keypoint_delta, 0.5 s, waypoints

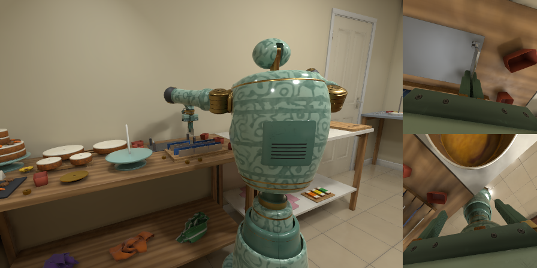R 342 192 1129, 0 100 0, 100 0 -9, 110. L -86 279 1343, 0 100 0, 91 0 42, 3. Base. Camera 1222, -1 22 97, 100 3 0

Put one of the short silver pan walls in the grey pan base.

R500500500 L500515500495500499503500503 B500500500
